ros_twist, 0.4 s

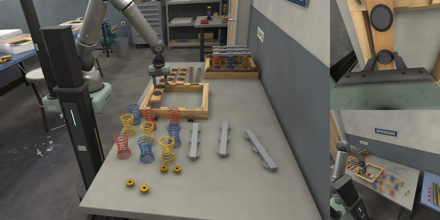R 100 -397 87, 0 1 -100, 2 -100 0, 50. Base. Camera -1129 -676 628, 86 18 -48, 18 -98 -6

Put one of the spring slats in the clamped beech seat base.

twist: {linear: {x: -0.057, y: -0.010, z: -0.038}, angular: {x: 0.00, y: 0.00, z: -0.01}}
gripper: {position: 0.040}
cmd_vel: {linear: {x: 0.000, y: 0.000}, angular: {z: 0.000}}
